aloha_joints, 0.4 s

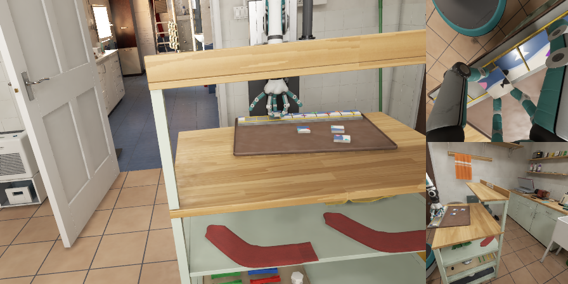R joints 7 34 127 1 19 -9, 454 -48 49, 0 0 -100, 100 1 0, 57, tips 0 -37 146, 111 -36 130, 20 30 146, -21 30 146, -109 -35 131. Torso joints 733. Base. Camera 1837 -216 496, -92 -8 -38, -5 99 -9
[0.126, 0.590, 2.224, 0.013, 0.324, -0.153, 0.36, 0.000, -0.037, 0.146, 0.111, -0.036, 0.130, 0.020, 0.030, 0.146, -0.021, 0.030, 0.146, -0.109, -0.035, 0.131, 0.733, 0.000, 0.000, 0.000]

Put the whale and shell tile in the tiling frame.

[0.151, 0.592, 2.241, -0.004, 0.308, -0.119, 0.27, 0.000, -0.023, 0.141, 0.112, -0.036, 0.129, 0.013, 0.018, 0.141, -0.014, 0.019, 0.141, -0.111, -0.036, 0.129, 0.733, 0.000, 0.000, 0.000]
